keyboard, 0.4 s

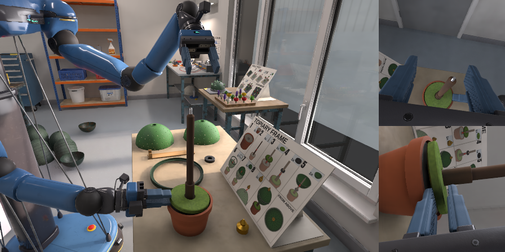R -67 474 544, 96 13 23, 13 -99 3, 19. L 36 81 601, 18 63 -76, -97 0 -23, 66. Base. Camera 595, 0 39 92, 100 -1 0

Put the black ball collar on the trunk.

R> a7 r1 s1
